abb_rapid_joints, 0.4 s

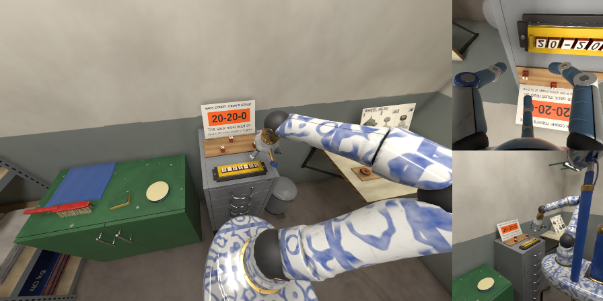R joints 106 37 115 130 -57 54 -22, 434 -99 115, 41 -12 -90, 48 87 10, 79, tips 0 -48 146, 41 24 147, -41 24 146. Torso joints 591. Base. Head -10 48. Camera 18 136 604, 66 -12 -74, -18 -98 0
MoveAbsJ [105.7,37.2,114.8,130.4,-57.2,54.2,-22.3], vmax, fine, tool0;
g_MoveTo 79.5;
Set_thumb [0.0,-47.7,146.5];
Set_index [41.2,23.9,146.6];
Set_middle [-41.4,24.2,146.5];
Set_torso [590.5];
Set_base [0.0,0.0,0.0];
Set_head [-10.3,47.6];

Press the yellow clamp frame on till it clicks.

MoveAbsJ [111.6,44.2,118.2,134.9,-70.4,52.1,-39.0], vmax, fine, tool0;
g_MoveTo 79.9;
Set_thumb [0.0,-47.1,146.2];
Set_index [41.6,24.1,146.3];
Set_middle [-41.6,24.3,146.5];
